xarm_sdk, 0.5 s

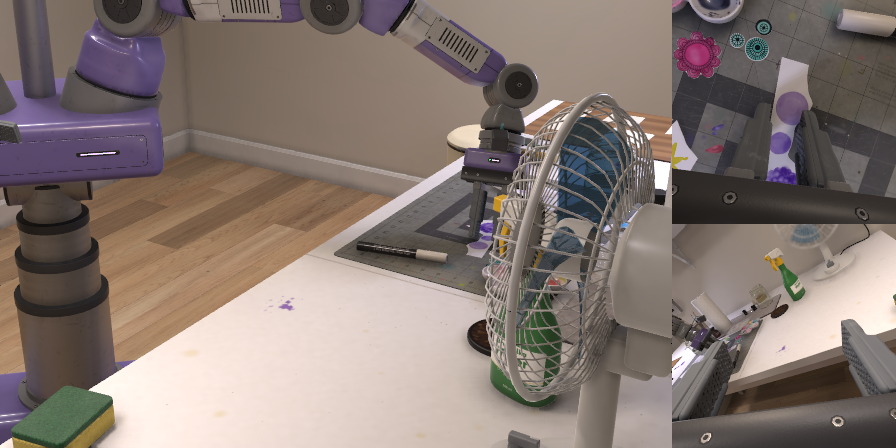R 404 -36 959, 52 85 -7, 78 -50 -37, 94. L 343 659 769, 35 -25 -90, -58 -82 0, 24. Camera 1629 141 1361, -90 20 -39, 21 98 0
right.set_servo_cartesian([403.8, -35.9, 958.7, -100.7, -68.0, -21.4])
right.set_gripper_position(850)
left.set_servo_cartesian([342.8, 658.8, 768.9, -179.8, -25.6, -35.4])
left.set_gripper_position(219)

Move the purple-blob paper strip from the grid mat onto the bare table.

left.set_servo_cartesian([343.2, 658.5, 783.6, -179.8, -25.5, -35.5])
left.set_gripper_position(192)
